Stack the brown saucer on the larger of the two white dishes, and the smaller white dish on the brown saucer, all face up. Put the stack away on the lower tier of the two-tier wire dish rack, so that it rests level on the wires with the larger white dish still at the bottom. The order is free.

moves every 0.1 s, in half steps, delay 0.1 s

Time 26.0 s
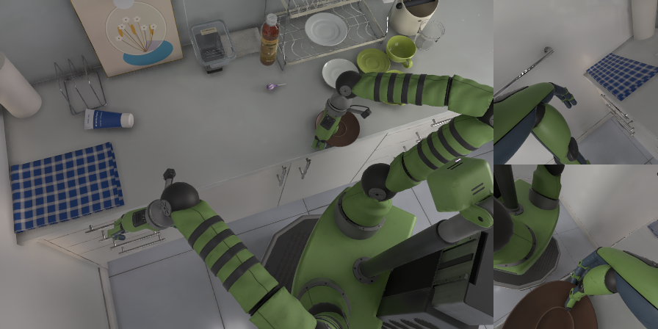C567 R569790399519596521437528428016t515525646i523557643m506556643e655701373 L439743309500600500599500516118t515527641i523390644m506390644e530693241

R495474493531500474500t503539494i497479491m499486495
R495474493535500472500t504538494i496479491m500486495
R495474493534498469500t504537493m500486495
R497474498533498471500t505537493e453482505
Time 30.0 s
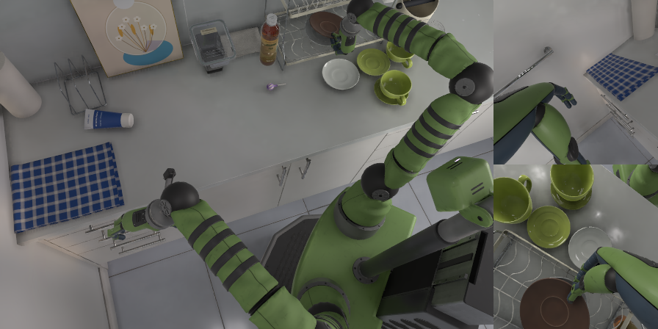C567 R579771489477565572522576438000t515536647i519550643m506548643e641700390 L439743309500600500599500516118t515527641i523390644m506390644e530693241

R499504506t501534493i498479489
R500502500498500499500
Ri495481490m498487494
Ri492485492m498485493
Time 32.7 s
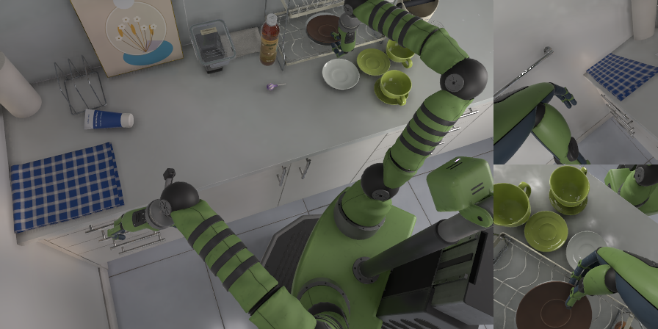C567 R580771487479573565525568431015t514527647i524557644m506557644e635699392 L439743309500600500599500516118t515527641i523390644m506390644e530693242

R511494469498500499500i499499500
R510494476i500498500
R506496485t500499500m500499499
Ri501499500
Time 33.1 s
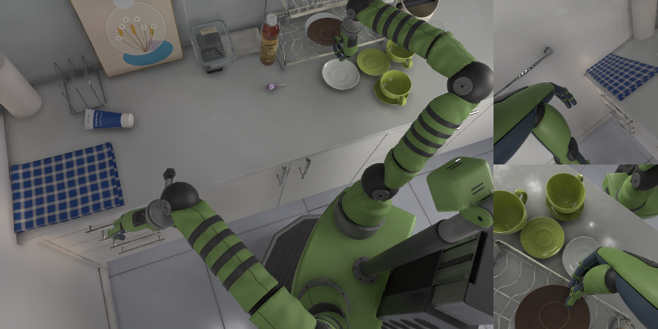C567 R582771483480574564525567431015t515527646i522557644m506557644e640699390 L439743309500600500599500516118t515527641i523390644m506390644e530693242

Rm500499500
Rm500499500
hold
hold
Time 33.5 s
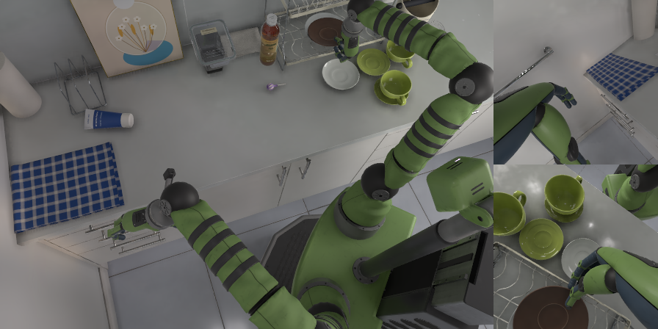C567 R582771482480574564525567431015t515526646i523556644m506556644e640700390 L439743309500600500599500516118t515527641i523390644m506390644e530693242

R503496495
R504496493
R504492493
R505492496
R504492500
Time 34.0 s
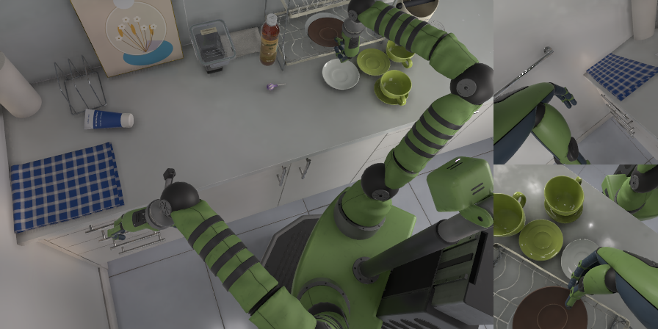C567 R582770481480574564525567431014t515526646i523556644m506555643e641700390 L439743309500600500599500516118t515527641i523390644m506390644e530693242

R502496504m500501500
R500500507
R498502511
R498502511
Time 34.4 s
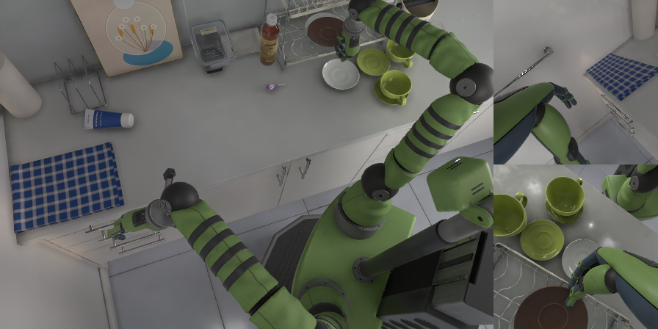C567 R582770483480574564525567431015t515526646i523556644m506556643e640700390 L439743309500600500599500516118t515527641i523390644m506390644e530693242

R497502510m500500501
R497502510
R498504511
R498504511
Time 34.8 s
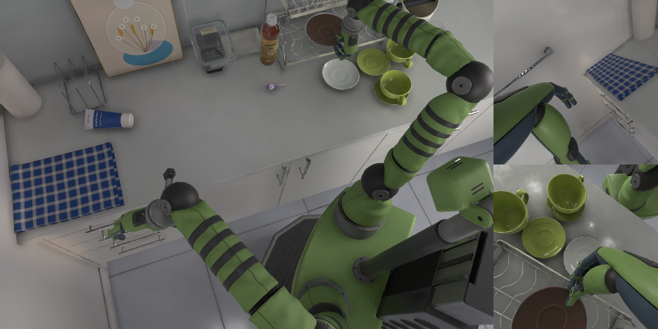C567 R582771484480574564525567431015t515526646i523556644m506556644e639699391 L439743309500600500599500516118t515527641i523390644m506390644e530693242

R499504509
R498502508m500500499
R498502508
R498502508
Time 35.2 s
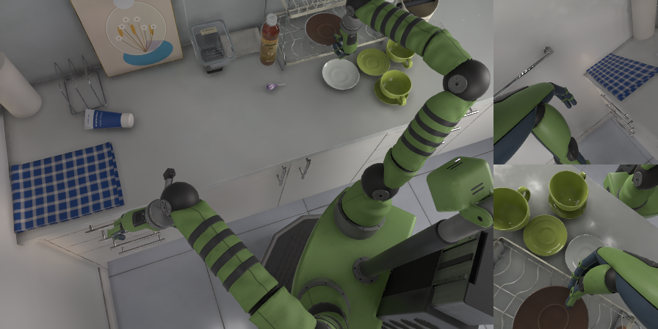C567 R581772486480574564525567431015t515526646i523556644m506556643e636699392 L439743309500600500599500516118t515527641i523390644m506390644e530693242

R500502507
Rm500500501
R502500501
hold
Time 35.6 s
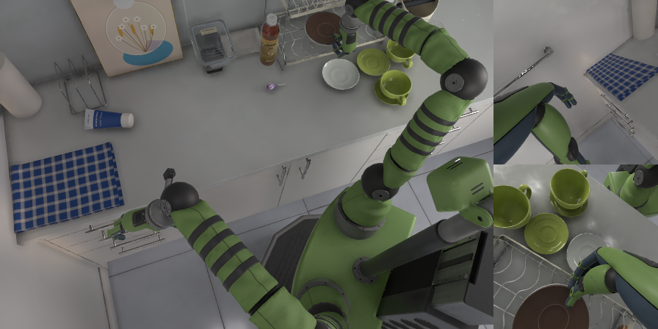C567 R581772487480574564525567431015t515526646i523556644m506556644e635699393 L439743309500600500599500516118t515527641i523390644m506390644e530693242

hold
R502496492
R506492482
R513488466
R519484448497500501500t500499500i500501500m500501500
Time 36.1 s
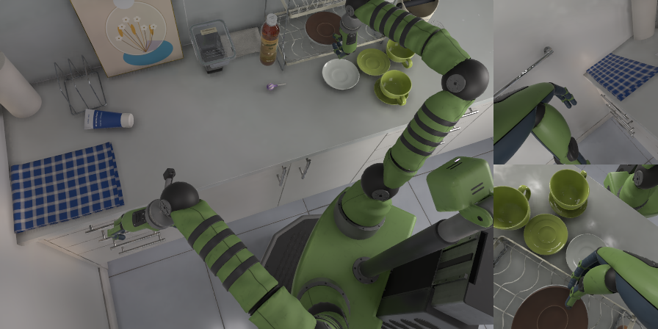C567 R581772486480574564525567431015t515526646i523556644m506556644e636699392 L439743309500600500599500516118t515527641i523390644m506390644e530693242

R524482431494500499500
R526482420488500497500t500497500i500502500m500503500
R527488414479500492500i500502500
R524496415471500490500i500502500
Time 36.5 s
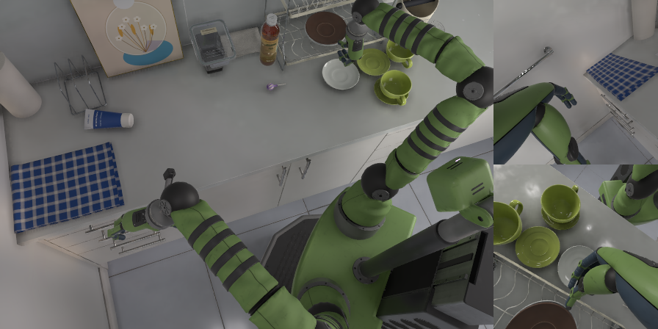C567 R586769473481578560526563427019t515524646i523558644m506558644e647701387 L439743309500600500599500516118t515527641i523390644m506390644e530693242

R523506416465500489500t500496500i500503500m500503500
R521514420459502487500t500497500m500502500
R520524426456502488500t500495500i500504500m500504500
R516532433456502488500t500498500i500502500m500502500
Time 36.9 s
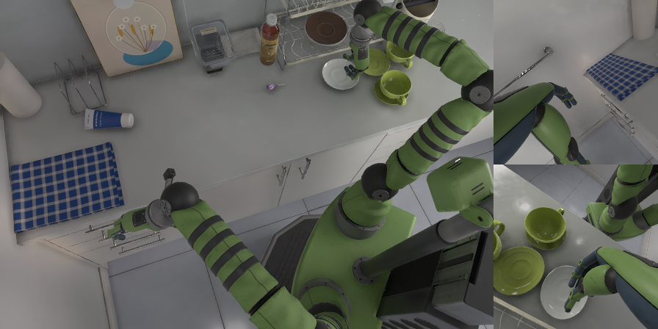C567 R589772459487589543529545416025t515521647i523561644m506561644e648701387 L439743309500600500599500516118t515527641i523390644m506390644e530693242

R513538445460500488500t500496500i500504500m500504500
R511538458467500490500i500502500m500502500
R507534472475500492500t500497500i500502500m500502500
R505524480482500494500i500501500
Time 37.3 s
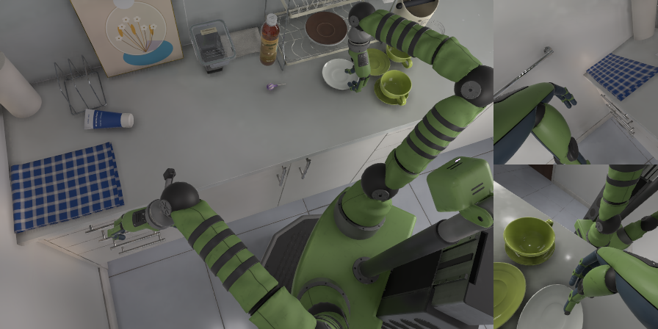C567 R592779450492597524531525408032t515517647i523564644m506564644e642700389 L439743309500600500599500516118t515527641i523390644m506390644e530693242

R503514488
hold
hold
hold
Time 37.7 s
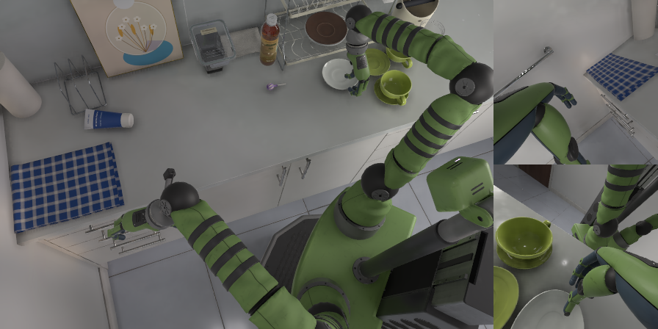C567 R592781449493598520532521407034t514517647i523565644m506565644e641700390 L439743309500600500599500516118t515527641i523390644m506390644e530693242

R501506498
R502512501
R502526501
R502534504
R501538505
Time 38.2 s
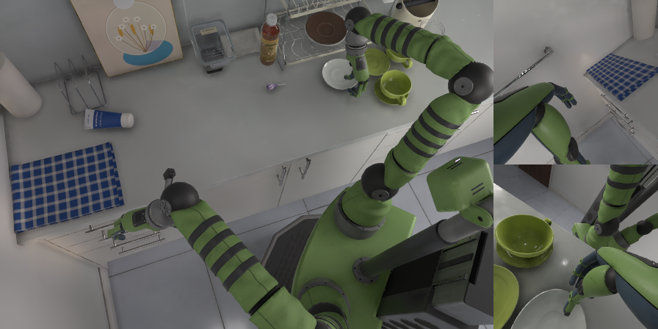C567 R592783449494598520532521407034t514517647i523565644m506565644e640699390 L439743309500600500599500516118t515527641i523390644m506390644e530693242

R500536507
R499526509
R497518510
R497508510
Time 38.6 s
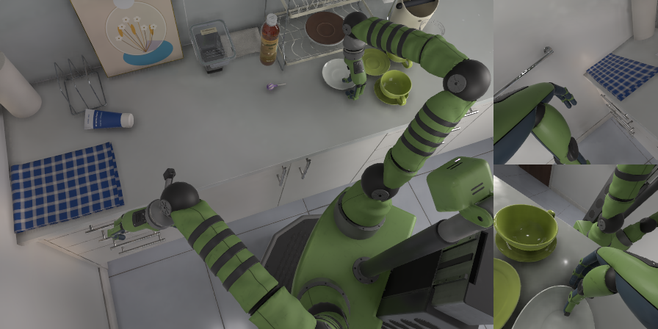C567 R592790451494598520532521407034t514517647i523565644m506565644e636699392 L439743309500600500599500516118t515527641i523390644m506390644e530693242

R497504510
hold
hold
hold
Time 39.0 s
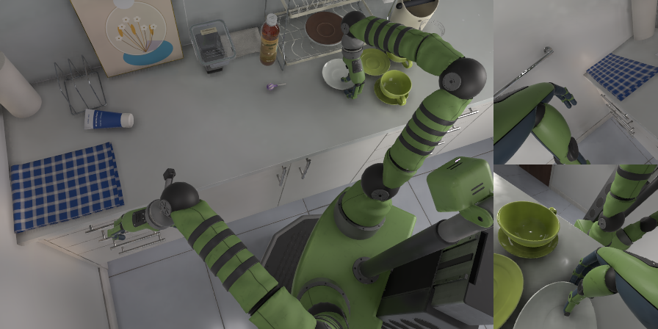C567 R591790452494598519532520407033t514517647i523565644m506565644e634698393 L439743309500600500599500516118t515527641i523390644m506390644e530693242

hold
Rt500505500i500495500m500494500
R502500497
Rt500505500i500495500m500494500
R503500495t500505500i500495500m500494499
Rt500505500i500495500m500494499
